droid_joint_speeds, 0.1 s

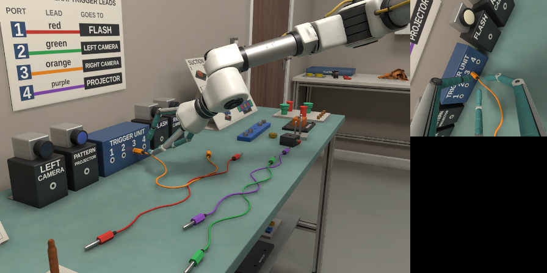R joints 77 30 -98 86 -155 47 76, 758 -39 67, 79 15 -60, -59 -11 -80, 35, tips 0 -23 199, 20 12 200, -21 13 200. Torso joints 439. Base. Camera -27 539 371, 68 -67 -28, -70 -71 0

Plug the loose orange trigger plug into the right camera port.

[-0.02, -0.03, 0.10, 0.26, 0.00, 0.77, 0.41, 0.79, 0.000, 0.000, 0.000, 0.000, 0.000, 0.000, 0.000, 0.000, 0.000, 0.000, 0.000, 0.000, 0.00]
